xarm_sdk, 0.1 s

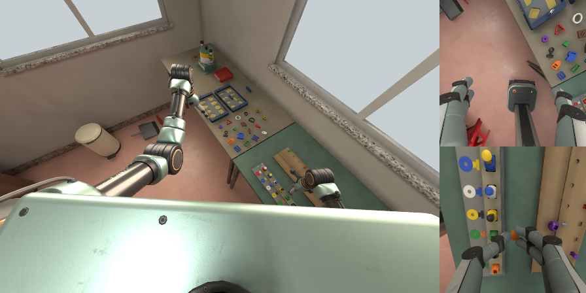R 301 -376 73, 4 -5 -100, 63 -77 6, 5, tips 0 -11 146, 12 10 147, -12 12 147. L 598 164 262, 0 0 -100, 0 -100 0, 126, tips 0 75 145, 12 -74 147, -12 -74 147. Base. Camera 117 2 853, 47 2 -88, 5 -100 0
right.set_servo_cartesian([301.1, -376.3, 72.6, 176.4, -0.1, 39.2])
right.set_gripper_position(34)
right.move_thumb(0.0, -11.2, 146.2)
right.move_index(11.5, 10.3, 146.8)
right.move_middle(-11.5, 11.8, 146.9)
left.set_servo_cartesian([598.2, 164.5, 261.7, -180.0, 0.1, 0.0])
left.set_gripper_position(850)
left.move_thumb(0.0, 75.1, 145.4)
left.move_index(11.5, -74.1, 146.5)
left.move_middle(-11.5, -74.1, 146.5)
base.move(0.0, 0.0, 0.0)

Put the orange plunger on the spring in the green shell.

right.set_servo_cartesian([270.8, -360.4, 69.7, 177.2, 0.0, 39.7])
right.set_gripper_position(0)
right.move_thumb(0.0, -8.6, 145.3)
right.move_index(11.5, 9.7, 146.0)
right.move_middle(-11.5, 9.5, 146.2)
left.set_servo_cartesian([598.4, 164.4, 261.6, -180.0, 0.1, 0.0])
base.move(-0.1, -0.3, 0.0)
